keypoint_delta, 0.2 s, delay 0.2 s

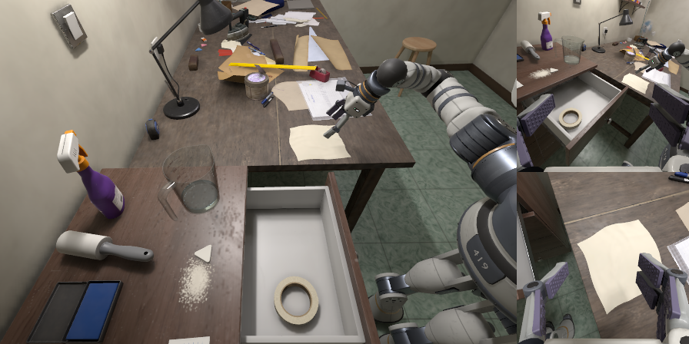R 221 501 650, -46 86 24, 34 -8 94, 92. L 270 304 37, -50 29 81, 79 -22 57, 120. Camera 707, -3 75 66, 100 3 0

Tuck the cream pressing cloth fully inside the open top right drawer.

R490554552499505529557507509 L500500500
